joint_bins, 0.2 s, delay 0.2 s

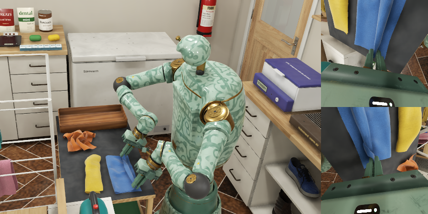R joints 80 17 -107 122 70 -113 58, 399 -25 26, 54 2 -84, 84 1 54, 3. L joints 68 55 -97 140 52 -100 33, 388 196 27, 54 0 -84, -84 0 -54, 9. Torso joints 318. Base. Camera 712 1371 1132, -28 -82 -50, -96 28 8

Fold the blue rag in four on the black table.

129 128 129 128 131 128 127 45 129 128 129 127 134 127 127 50 128 128 128 128
